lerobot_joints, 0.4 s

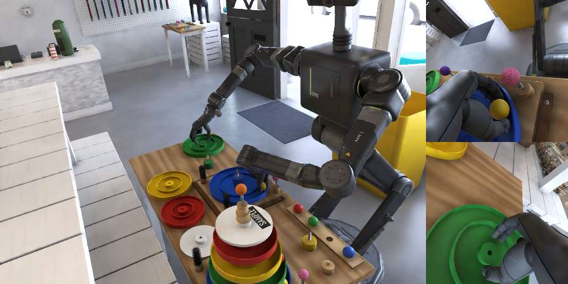R joints -24 85 -8 96 51 -23 43, 378 -542 40, -1 0 -100, 98 -20 -1, 49, tips 15 15 125, 24 79 126, 7 79 126, -10 40 66, -21 39 60. L joints 53 16 -73 86 88 -80 -75, 336 -35 47, 0 0 -100, 72 70 0, 33, tips 15 -22 124, 24 -70 125, 7 -70 125, -10 -42 56, -22 -42 51. Torso joints 289. Base. Camera 890 880 845, -33 -81 -48, -90 42 -10
{"right_j1.pos": -24.4, "right_j2.pos": 85.1, "right_j3.pos": -8.3, "right_j4.pos": 95.8, "right_j5.pos": 51.0, "right_j6.pos": -23.5, "right_j7.pos": 43.2, "right_grip.pos": 51, "right_thumb_x.pos": 15.0, "right_thumb_y.pos": 14.5, "right_thumb_z.pos": 124.6, "right_index_x.pos": 23.8, "right_index_y.pos": 78.8, "right_index_z.pos": 125.8, "right_middle_x.pos": 6.8, "right_middle_y.pos": 79.0, "right_middle_z.pos": 125.6, "right_ring_x.pos": -9.9, "right_ring_y.pos": 40.1, "right_ring_z.pos": 66.0, "right_little_x.pos": -21.3, "right_little_y.pos": 39.1, "right_little_z.pos": 59.6, "left_j1.pos": 53.3, "left_j2.pos": 15.7, "left_j3.pos": -73.0, "left_j4.pos": 85.7, "left_j5.pos": 87.9, "left_j6.pos": -80.2, "left_j7.pos": -74.7, "left_grip.pos": 35, "left_thumb_x.pos": 15.4, "left_thumb_y.pos": -21.6, "left_thumb_z.pos": 124.3, "left_index_x.pos": 23.9, "left_index_y.pos": -70.0, "left_index_z.pos": 125.1, "left_middle_x.pos": 6.5, "left_middle_y.pos": -70.2, "left_middle_z.pos": 125.2, "left_ring_x.pos": -9.9, "left_ring_y.pos": -42.0, "left_ring_z.pos": 56.3, "left_little_x.pos": -21.7, "left_little_y.pos": -41.9, "left_little_z.pos": 50.8, "t1.pos": 288.5, "forward.pos": 0.0, "left.pos": 0.0, "turn_left.pos": 0.0}

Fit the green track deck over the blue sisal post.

{"right_j1.pos": -18.9, "right_j2.pos": 79.2, "right_j3.pos": -10.7, "right_j4.pos": 93.7, "right_j5.pos": 51.0, "right_j6.pos": -26.0, "right_j7.pos": 37.2, "right_grip.pos": 51, "right_thumb_x.pos": 14.8, "right_thumb_y.pos": 14.5, "right_thumb_z.pos": 124.6, "right_index_x.pos": 24.2, "right_index_y.pos": 79.0, "right_index_z.pos": 125.8, "right_middle_x.pos": 6.8, "right_middle_y.pos": 78.9, "right_middle_z.pos": 125.6, "right_ring_x.pos": -10.0, "right_ring_y.pos": 39.8, "right_ring_z.pos": 65.8, "right_little_x.pos": -21.0, "right_little_y.pos": 39.0, "right_little_z.pos": 59.5, "left_j1.pos": 54.4, "left_j2.pos": 16.1, "left_j3.pos": -72.2, "left_j4.pos": 87.7, "left_j5.pos": 88.6, "left_j6.pos": -81.3, "left_j7.pos": -72.6, "left_grip.pos": 44, "left_thumb_x.pos": 15.4, "left_thumb_y.pos": -17.6, "left_thumb_z.pos": 124.3, "left_index_x.pos": 23.9, "left_index_y.pos": -74.4, "left_index_z.pos": 125.2, "left_middle_x.pos": 6.4, "left_middle_y.pos": -75.3, "left_middle_z.pos": 125.2, "left_ring_x.pos": -9.9, "left_ring_y.pos": -41.0, "left_ring_z.pos": 60.3, "left_little_x.pos": -21.7, "left_little_y.pos": -40.4, "left_little_z.pos": 54.3, "t1.pos": 289.6, "forward.pos": -0.1, "left.pos": 0.1, "turn_left.pos": 0.0}
